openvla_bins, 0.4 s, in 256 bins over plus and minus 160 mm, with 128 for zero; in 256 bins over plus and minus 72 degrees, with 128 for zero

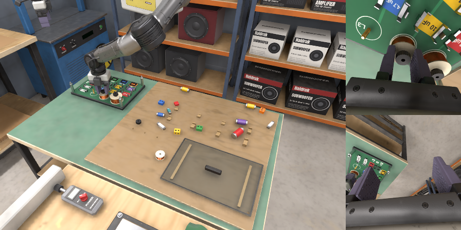R -654 -486 1241, 1 76 65, -32 -62 72, 94. L -345 -123 1191, 1 75 66, 100 4 -6, 29. Base. Camera 744, 0 -75 -66

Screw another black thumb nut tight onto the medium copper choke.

128 128 128 128 128 128 255 128 128 128 128 64 72 79 128 128 128
